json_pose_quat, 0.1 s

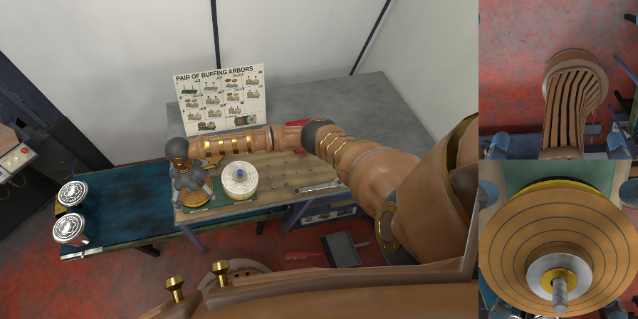R 508 48 108, 0 0 -100, -64 77 0, 162, tips 0 -90 179, 92 0 179, 0 91 179, -91 0 179. L -32 668 359, 0 0 -100, 82 58 0, 195, tips 0 110 179, 110 0 179, 0 -110 179, -110 0 179. Base. Head -17 60. Camera 99 -16 989, 47 -15 -87, -29 -96 0
{"right": {"position": [0.508, 0.048, 0.108], "rotation": [0.002, 0.340, -0.940, -0.002], "gripper": 0.162, "thumb": [0.000, -0.090, 0.179], "index": [0.092, 0.000, 0.179], "middle": [0.000, 0.091, 0.179], "ring": [-0.091, 0.000, 0.179]}, "left": {"position": [-0.032, 0.668, 0.359], "rotation": [0.001, -0.460, -0.888, 0.001], "gripper": 0.195, "thumb": [0.000, 0.110, 0.179], "index": [0.110, 0.000, 0.179], "middle": [0.000, -0.110, 0.179], "ring": [-0.110, 0.000, 0.179]}, "base": [0.000, 0.000, 0.000], "head": [-0.298, 1.050]}

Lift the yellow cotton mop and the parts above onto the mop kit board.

{"right": {"position": [0.507, 0.049, 0.107], "gripper": 0.141, "thumb": [0.000, -0.079, 0.179], "index": [0.081, 0.000, 0.179], "middle": [0.000, 0.080, 0.179], "ring": [-0.080, 0.000, 0.179]}}
